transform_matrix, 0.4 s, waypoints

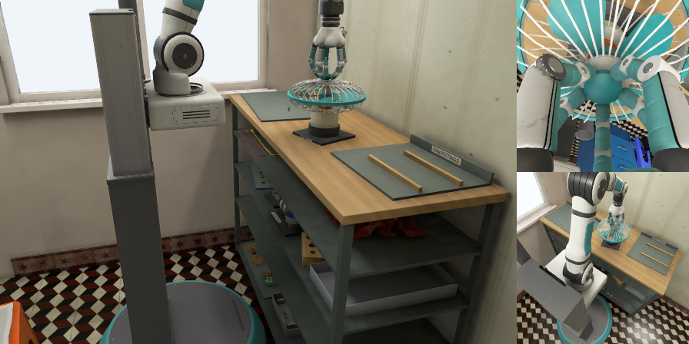R 548 85 1114, 0 0 -100, -29 -96 0, 38, tips 0 -27 146, 25 -8 146, 16 22 146, -16 22 146, -25 -8 146. Base. Camera -49 -1188 1359, 25 88 -40, 96 -27 0
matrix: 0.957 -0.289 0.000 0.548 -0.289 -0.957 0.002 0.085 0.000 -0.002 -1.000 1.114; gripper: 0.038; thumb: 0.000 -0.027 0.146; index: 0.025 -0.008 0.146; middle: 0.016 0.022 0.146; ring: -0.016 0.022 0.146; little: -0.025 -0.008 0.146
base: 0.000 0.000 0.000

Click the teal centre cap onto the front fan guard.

matrix: 0.958 -0.288 -0.002 0.547 -0.288 -0.957 -0.004 0.083 -0.001 0.005 -1.000 1.106; gripper: 0.023; thumb: 0.000 -0.015 0.140; index: 0.008 -0.002 0.138; middle: 0.005 0.007 0.137; ring: -0.006 0.006 0.137; little: -0.008 -0.002 0.137
